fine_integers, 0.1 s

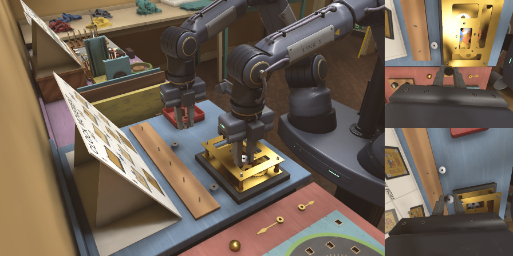R 541 -176 119, 0 0 -100, -99 10 0, 21. L 497 29 117, 0 0 -100, -100 8 0, 21. Base. Camera 835 442 553, -38 -74 -55, -87 48 -5
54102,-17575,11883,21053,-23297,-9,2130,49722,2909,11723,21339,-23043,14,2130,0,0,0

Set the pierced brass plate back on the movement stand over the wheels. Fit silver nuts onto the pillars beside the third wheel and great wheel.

53127,-16353,11911,26216,-17284,-19,0,44869,2860,11767,26506,-16852,1,31,-1,-4,-5
